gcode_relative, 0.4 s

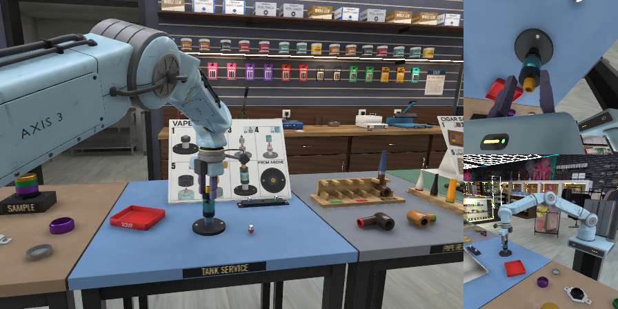R 657 -341 102, 0 1 -100, -88 -48 0, 40. Camera -24 -281 348, 97 -16 -20, -16 -99 1

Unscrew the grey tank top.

G91 G1 X-3.2 Y6.4 Z-0.2 A0.1 B0.6 C-23.9 S40.4
